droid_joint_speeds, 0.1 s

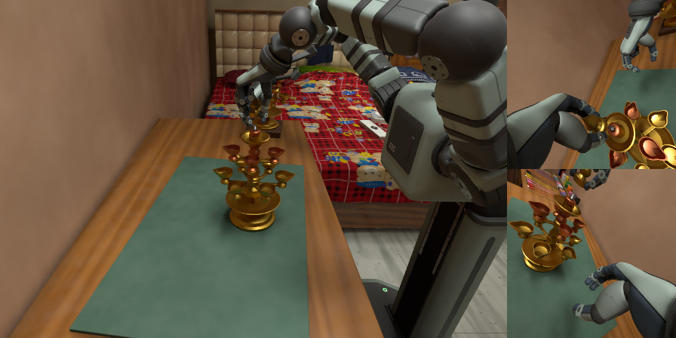R joints 149 49 45 112 40 -23 -49, 481 -179 208, -9 12 -99, 84 55 -1, 35, tips 13 16 104, 20 63 105, 5 63 105, -8 34 55. L joints 143 21 72 93 60 -24 -36, 492 21 309, -2 0 -100, -87 50 2, 20, tips 12 -22 104, 20 -55 106, 5 -54 105, -9 -36 47. Torso joints 619. Base. Camera 508 693 547, -2 -87 -50, -100 1 2

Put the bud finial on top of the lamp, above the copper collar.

[0.01, 0.01, 0.00, 0.01, 0.00, 0.00, 0.00, 0.56, 0.000, 0.000, 0.000, 0.000, 0.000, 0.000, 0.000, 0.000, 0.000, 0.000, 0.000, 0.000, 0.00, -0.02, 0.00, -0.01, 0.00, 0.00, 0.01, 0.94, 0.000, 0.000, 0.000, 0.000, 0.000, 0.000, 0.000, 0.000, 0.000, 0.000, 0.000, 0.000, 0.000, 0.000, 0.000, 0.00]
